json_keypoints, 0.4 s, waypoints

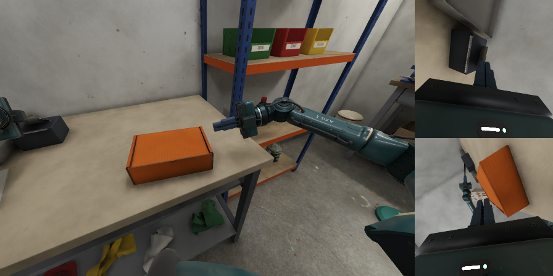R 496 -145 962, 15 96 -25, -29 -20 -94, 3. L 647 475 986, 80 43 -42, 43 9 90, 0. Base. Camera 114 -21 1214, 78 -19 -60, -24 -97 0
{"right": {"points": [478.3, -259.7, 992.1, 499.8, -142.6, 973.2, 493.0, -147.2, 951.5]}, "left": {"points": [551.3, 422.9, 1036.3, 651.3, 475.6, 994.8, 642.7, 473.8, 976.6]}, "base": [0.0, 0.0, 0.000]}

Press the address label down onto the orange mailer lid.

{"right": {"points": [515.3, -216.4, 1042.4, 520.3, -111.5, 983.5, 517.6, -122.5, 967.0]}, "left": {"points": [522.0, 351.2, 1070.2, 623.2, 401.4, 1028.6, 614.5, 399.8, 1010.3]}, "base": [0.2, -0.1, 0.000]}
